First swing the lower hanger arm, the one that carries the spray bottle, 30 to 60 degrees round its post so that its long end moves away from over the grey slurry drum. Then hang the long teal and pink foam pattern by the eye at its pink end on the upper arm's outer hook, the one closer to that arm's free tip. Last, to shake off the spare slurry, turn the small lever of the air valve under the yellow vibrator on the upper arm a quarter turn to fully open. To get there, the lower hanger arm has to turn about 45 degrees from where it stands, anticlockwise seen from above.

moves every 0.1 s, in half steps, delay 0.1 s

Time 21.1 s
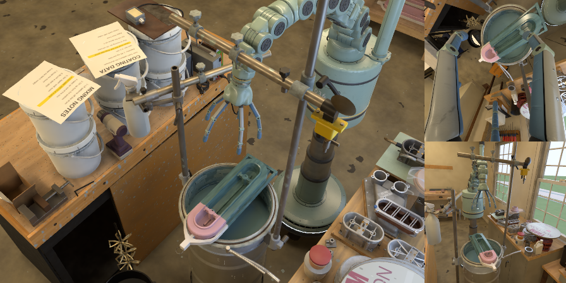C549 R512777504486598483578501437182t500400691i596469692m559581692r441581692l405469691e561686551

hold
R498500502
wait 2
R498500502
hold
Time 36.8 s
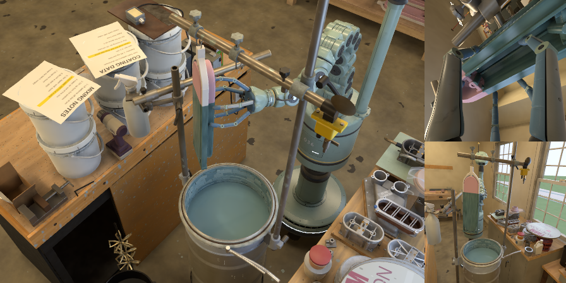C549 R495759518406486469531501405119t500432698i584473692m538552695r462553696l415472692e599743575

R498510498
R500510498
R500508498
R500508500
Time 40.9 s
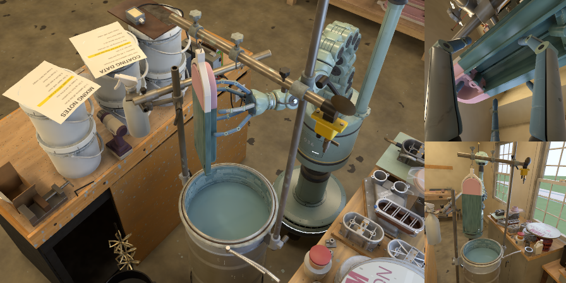C549 R499763519406486469531501405168t500410691i584473691m553573691r447573691l414472691e602744575

R565490509492500497500
R578480505486502496500
R585470496481500493500
R589462484479498493500
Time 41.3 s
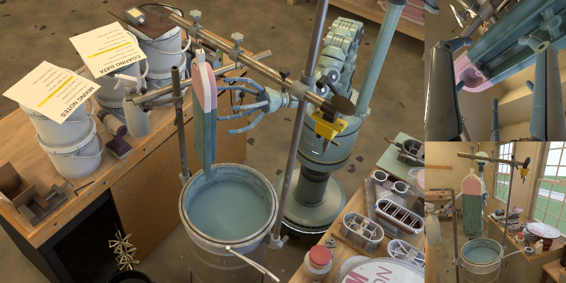C549 R513760520406486470531494405166t500412691i584473691m553572692r447572692l416473691e612741580

R588448476483496494500e543478522
R584446463490492497500e538478517
R573442454496488499500e537480511
R568436447501486504500e537482507
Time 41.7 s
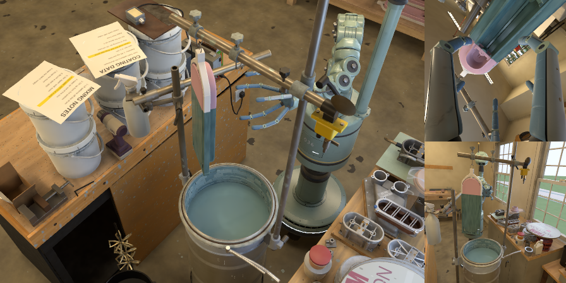C549 R532748512407486466536483408166t500412691i584473691m553572692r447572692l416473691e621736583

R565434442505484505500
R563434442507482505500
R563432442507480507500
R565438440507480507500
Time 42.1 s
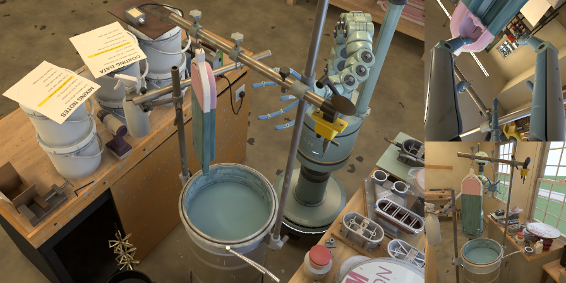C549 R545736501411486456545487412166t500412691i584473691m553572692r447572692l416473691e628732584

R567448441509482507500e519488495
R569462439511482508500e517492490
R576478436511482510500e524498485
R582490435511482512500
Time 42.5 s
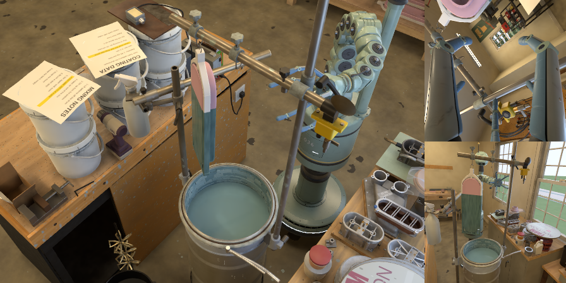C549 R559726487418485445556496418165t500412691i584473691m553572692r447572692l416473691e632730582

R584500435512482512500
R583504437513484510500
R585502437513484510500
R586504433513482510500e524506473
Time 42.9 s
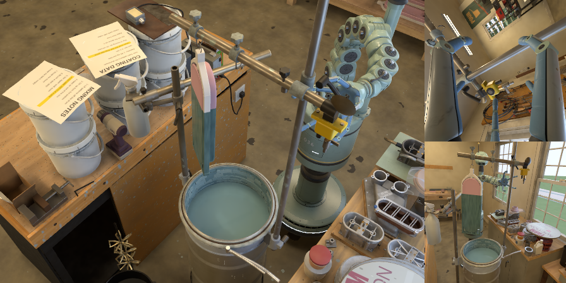C549 R578726473426485435565507425165t500412691i584473691m553572692r447572692l416473691e640732576

R584506435515482510500e518506472
R579504438514482512500e518506472
R569502441516484514500e514506472
R552504445518486519500e506506473
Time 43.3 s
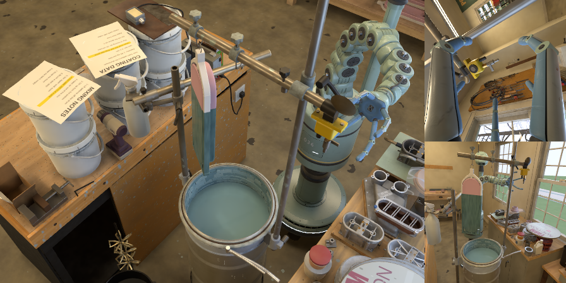C549 R596727459435487425572520434165t500412691i584473691m553572692r447572692l416473691e644733569

R531498452519486523500
R518494458519488525500
R507496463519490523500
R504500468517490521500
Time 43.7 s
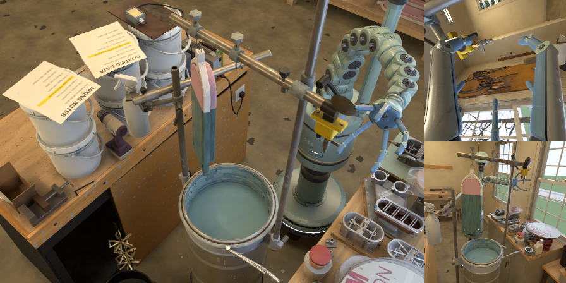C549 R603727447444490418572543446165t500412691i584473691m553572692r447572692l416473691e643734564

R499496480514492516500
R500496488509496511500
R501498492
hold
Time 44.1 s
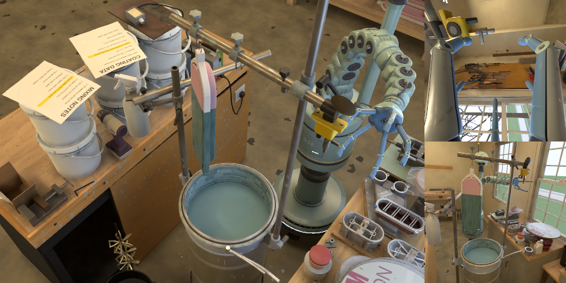C549 R603727444448491415570553452165t500412691i584473691m553572692r447572692l416473691e640734563

hold
hold
R495498493500498500500
R488498482
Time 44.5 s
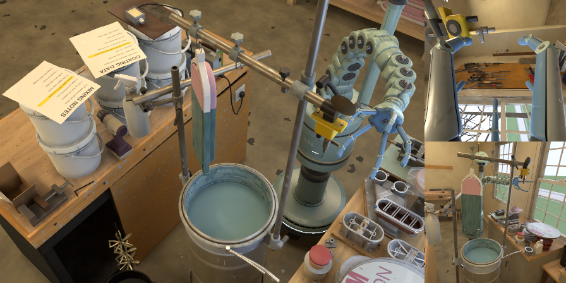C549 R603726443448491415570553452165t500412691i584473691m553572692r447572692l416473691e640734562

R480498469
R476498458
R472498458
R475498460500498500500
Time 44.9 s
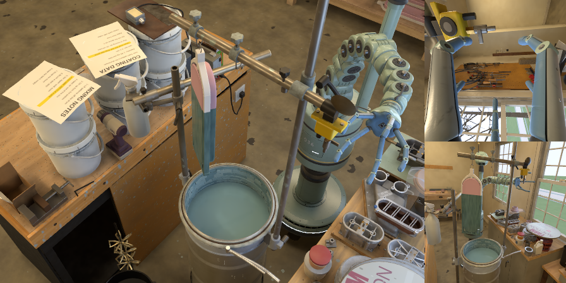C549 R598726435448492415570553452165t500412691i584473691m553572692r447572692l416473691e636736555

R485502474
R490504484
R495510493
R499512496
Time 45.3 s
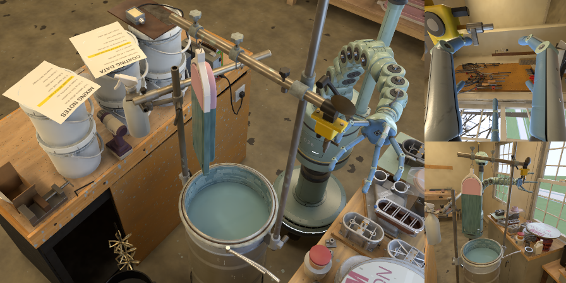C549 R596726431449492414570553453165t500412691i584473691m553572692r447572692l416473691e635737551

R500514500
R498516500
R498520500
R496524499t500504501
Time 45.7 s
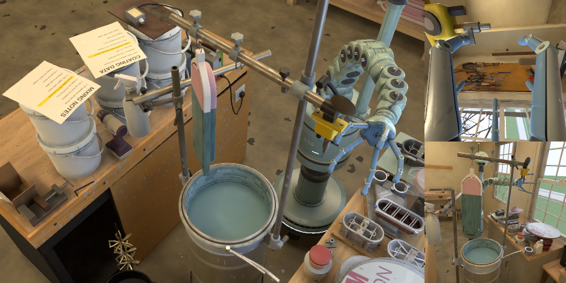C549 R596728431450491414570554453168t500408691i584473691m553572692r447572692l416473691e635738551

R494526501t500506502
R489528505t500508502
R487528506t500508502
R483524508t500507501
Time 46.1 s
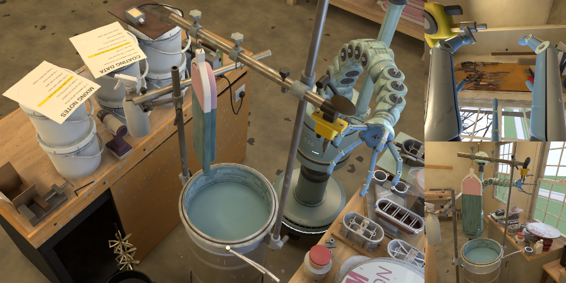C549 R596731432450491414569556454167t500409691i584473691m553572692r447572692l416473691e635738552

R481522509
R476520511t500505500
R474518511t500501500e485498508
R475514509t500496499
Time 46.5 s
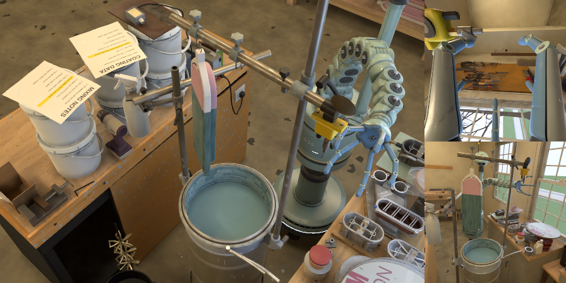C549 R594733434450490414568557454160t500420693i584473691m553572692r447572692l416473691e635738554

R477508507t500492499
R479504505t500489499
Rt500486498
Rt500484498
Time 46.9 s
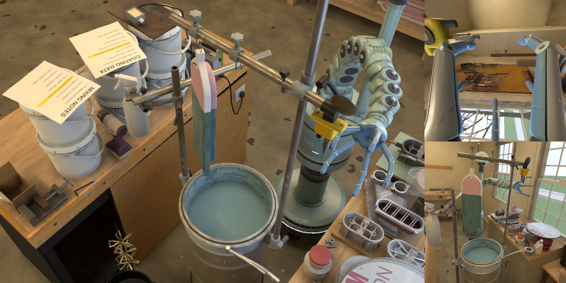C549 R593735435449490414569556453158t500423693i584473691m553572692r447572692l416473691e634738555

Rt500482497
Rt500480496
Rt500479495
Rt500477495
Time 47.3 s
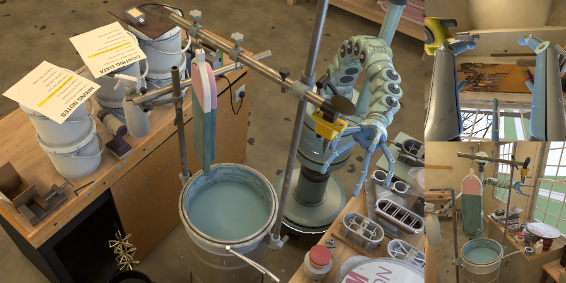C549 R593735435449491414569556454160t500420693i584473691m553572692r447572692l416473691e634738555

Rt500476494
Rt500475494
Rt500475493
R481498503t500474493
R486498500t500473493
